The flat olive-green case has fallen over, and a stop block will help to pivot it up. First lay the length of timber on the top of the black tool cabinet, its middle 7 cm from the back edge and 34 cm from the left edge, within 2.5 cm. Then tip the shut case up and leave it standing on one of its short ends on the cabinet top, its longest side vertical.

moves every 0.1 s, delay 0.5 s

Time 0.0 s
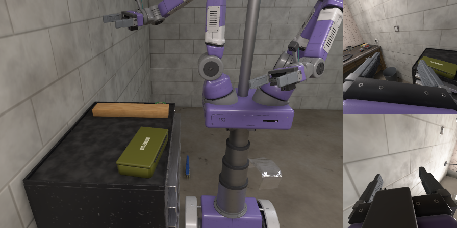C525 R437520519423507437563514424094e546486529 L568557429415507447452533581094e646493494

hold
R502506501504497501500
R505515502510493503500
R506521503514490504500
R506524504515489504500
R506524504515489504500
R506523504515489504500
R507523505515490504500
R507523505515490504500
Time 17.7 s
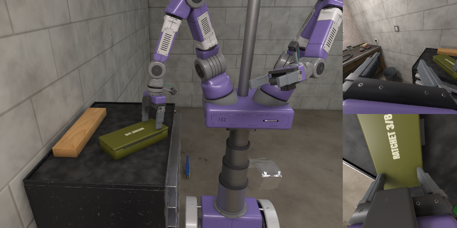C525 R478619483487599490434500575084e517494503 L569557429415507447452533581094e646492494

R500504500
R500505500
R500506500500501500500
R498508499499506501500
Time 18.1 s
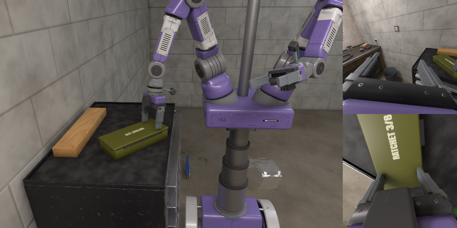C525 R478619483487599489434500575084e517494503 L568557429415507447452533581094e646493494

R497509497498511502500
R496509495499514502500
R497509494499515501500
R496509493499516502500
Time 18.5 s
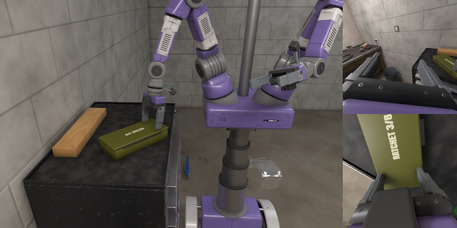C525 R478619483487599489434500575084e516495502 L569557429415507447452533581094e646492494

R496509493499516502500
R495509494499516502500
R495509493499516502500
R494509492499516502500
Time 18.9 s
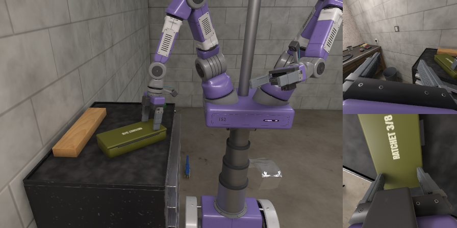C525 R477619482483598490445500584084e517495501 L569557429415507447452533581094e646492494

R494509492499515502500
R494509493499515502500
R493509492500515502500
R492509491500516502500
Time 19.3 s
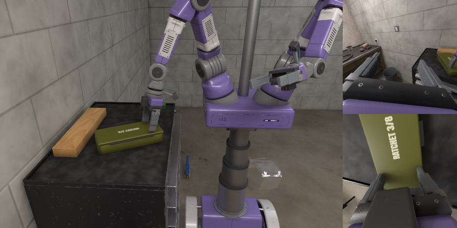C525 R475619480479597492464500593084e521496495 L569557429415507447452533581094e646493494

R492509492500516502500
R491509492500515502500
R492509493500514502500
R494509495500509502500
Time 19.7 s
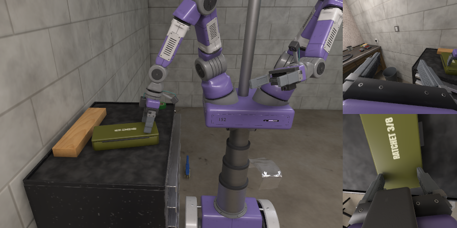C525 R473619478475597495482500598084e525498488 L569557429415507447452533581094e646493494

R497510497500504501500
hold
R498510499
R497510499
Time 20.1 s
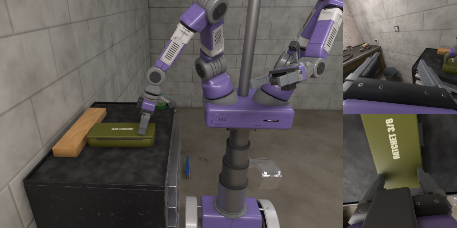C525 R470619475472596501502500600084e532504477 L569557429415507447452533581094e646493494

R492510499500499500500
R485510499500497500500
R481510500500497500500
R483507500
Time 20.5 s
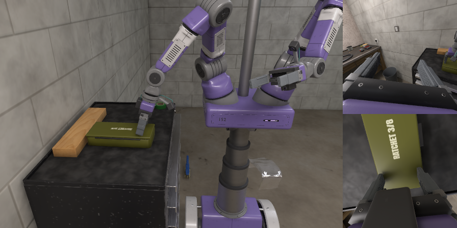C525 R469619474471596503509500600084e534506474 L569557429415507447452533581094e646492494

R498502499500500500500
hold
hold
hold
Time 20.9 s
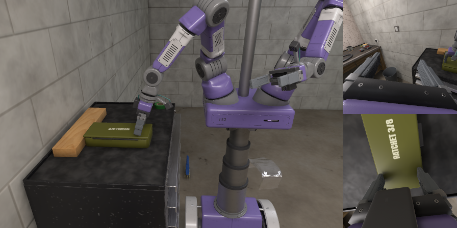C525 R466619474471596502507500600084e532506474 L569557429415507447452533581094e646492494

hold
R501488500498507502500
R506477500496514503460
R522486499496514502460
